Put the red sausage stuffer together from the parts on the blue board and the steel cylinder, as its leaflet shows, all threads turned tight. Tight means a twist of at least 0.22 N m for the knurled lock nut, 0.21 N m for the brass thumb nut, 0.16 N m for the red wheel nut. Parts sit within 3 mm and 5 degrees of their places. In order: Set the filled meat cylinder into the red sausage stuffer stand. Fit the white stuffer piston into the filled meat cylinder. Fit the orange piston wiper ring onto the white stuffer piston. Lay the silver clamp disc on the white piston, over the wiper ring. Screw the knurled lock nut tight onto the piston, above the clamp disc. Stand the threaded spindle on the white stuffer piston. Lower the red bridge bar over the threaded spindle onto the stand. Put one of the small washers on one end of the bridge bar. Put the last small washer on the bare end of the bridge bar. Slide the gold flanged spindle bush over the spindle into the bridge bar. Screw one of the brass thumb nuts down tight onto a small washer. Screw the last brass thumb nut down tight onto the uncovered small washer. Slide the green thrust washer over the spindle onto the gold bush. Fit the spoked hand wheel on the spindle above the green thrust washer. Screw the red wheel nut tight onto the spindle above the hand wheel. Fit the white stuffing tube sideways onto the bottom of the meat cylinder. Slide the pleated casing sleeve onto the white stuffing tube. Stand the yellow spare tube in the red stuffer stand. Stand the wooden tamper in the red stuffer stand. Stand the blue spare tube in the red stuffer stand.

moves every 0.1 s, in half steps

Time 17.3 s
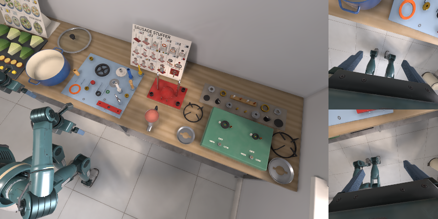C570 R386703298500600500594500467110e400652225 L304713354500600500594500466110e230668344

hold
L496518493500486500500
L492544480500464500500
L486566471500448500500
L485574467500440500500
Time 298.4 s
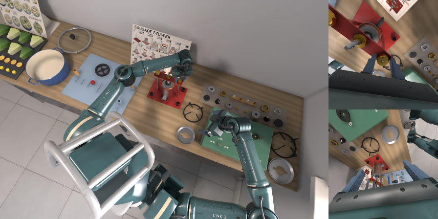C570 R556692305473591533438510422110e579648213 L527716378499600500598501522039e456667355

L500500500500382500500
L500500500501384499500e499490501
L499500501500384500500
L500498500500384500500
L500500500501384501500
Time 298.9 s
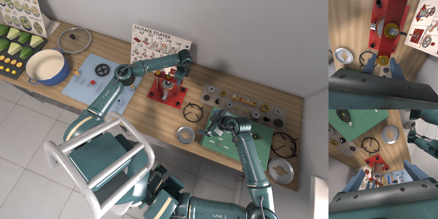C570 R556692305473591533438510422110e579648213 L527716378499600500538500592039e456665355

L500500500501382501500
L500500500501382499500
L500500500501384499500
L500500500501384501500
L500500500501382501500
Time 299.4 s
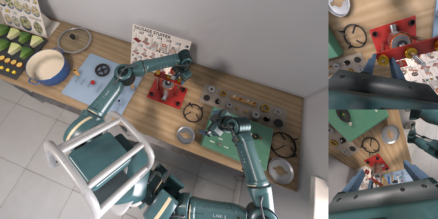C570 R555692305473591533438510422110e579648213 L527716378499600500437499578039e456665355

L501500499500384500500
L499500499500384500500
L499500501500384500500
L500500500501382501500
L500500500501390501461
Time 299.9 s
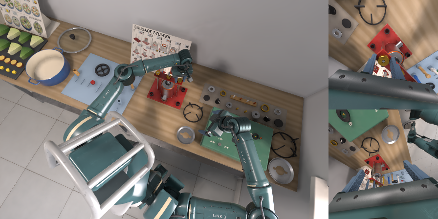C570 R556692305473591533438510422110e579648213 L527716378499600500404499472039e456664355

L501500499500432500500
L500500500500474500500
hold
hold
hold
L500500500500550500500
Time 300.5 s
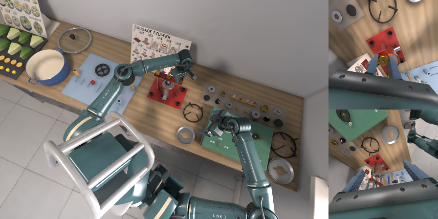C570 R555692305473591533438510422110e579648213 L527716378499600500412499452028e456664355

L500502500500596500500
L501502501499616499500
L501502501499618499500
L501502501499616499500
L503502500499616499500
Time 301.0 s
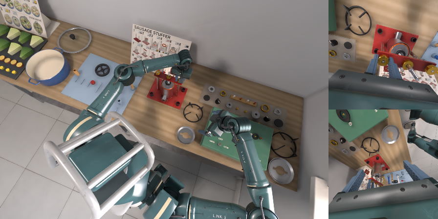C570 R555692305473591533438510422110e579648213 L527716378499600500411499546028e456665355

L503502500499618499500
L503502500499618499500
L503502500499616499500
L503502500497618500500
L503502500497618500500
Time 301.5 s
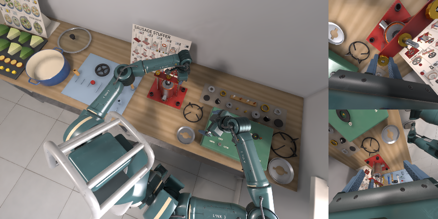C570 R555692305473591533438510422110e579648213 L526716378499600501499499600028e456665355

L503502500497616500500
L503502500497616500500
L503502500497618500500
L501502499497618500500
L501502499497618500500
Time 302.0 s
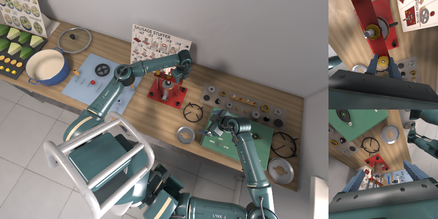C570 R555692305473591533438510422110e579648213 L527716378499600501587500550028e455666355

L501502499497620500500
L501502499500620500500
L503502500500620500500
L503502500499620501500
L501500499499620501500
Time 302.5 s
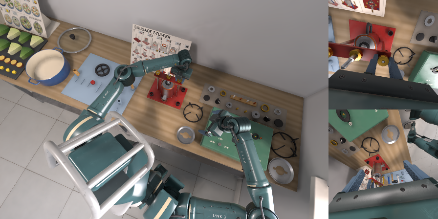C570 R555692305473591533438510422110e579648213 L527716378500600500585500448030e456667355

L501500499500610500500
L501500499500572500500
hold
hold
hold
